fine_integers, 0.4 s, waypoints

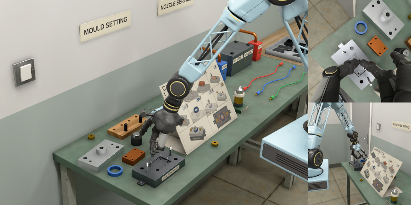R 483 458 106, 23 21 -95, 83 -55 8, 1, tips 0 -14 175, 30 95 176, 0 11 178, -30 99 175. Base. Camera -574 1440 1023, 65 -61 -45, -67 -74 2
48283,45761,10634,-26572,-14558,-4716,146,0,-1410,17522,3034,9515,17581,0,1066,17769,-3034,9876,17501,0,0,0

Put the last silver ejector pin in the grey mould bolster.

44420,46559,7634,-26569,-14586,-4596,22,0,-932,17326,3034,9489,17592,0,195,17397,-3034,9838,17520,-26,0,-3
